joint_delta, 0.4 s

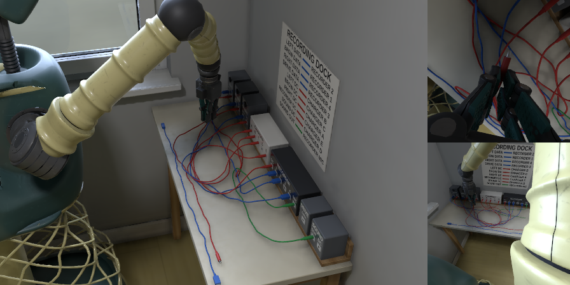R joints 133 9 41 108 -48 -48 37, 665 42 887, 0 1 -100, 43 -91 -1, 8. Torso joints 534. Base. Camera 76 -1418 1904, 31 75 -59, 92 -39 0

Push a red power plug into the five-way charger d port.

R520538427494531511571496 B500500500
